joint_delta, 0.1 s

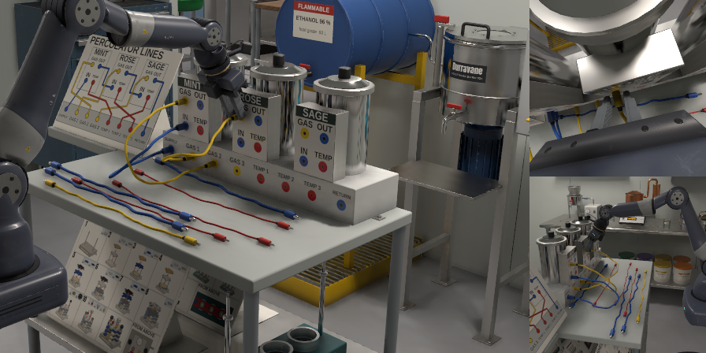R joints 2 38 61 1 53 -2, 695 -20 192, 48 0 -88, -1 -100 0, 23. Torso joints 489. Base. Camera -715 -1407 703, 70 64 -32, 68 -73 2

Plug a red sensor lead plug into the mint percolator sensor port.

R500479516496498507500
